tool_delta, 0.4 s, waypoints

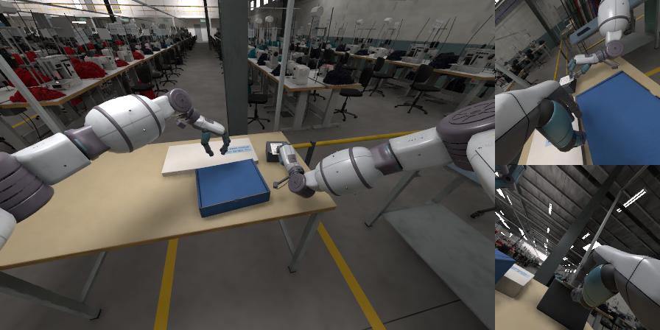R 170 497 702, -9 52 85, -6 -86 51, 0, tips 22 48 152, 30 68 154, 6 67 154. L -137 421 611, 0 100 0, -93 0 -37, 30, tips 21 -32 153, 30 -83 155, 6 -84 154. Base. Camera 579, 0 63 77, 100 0 0

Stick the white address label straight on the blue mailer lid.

R500501497499500500500t501507498i500495498m500497498 L500500500t500500500i500500500m500500500 B500500500
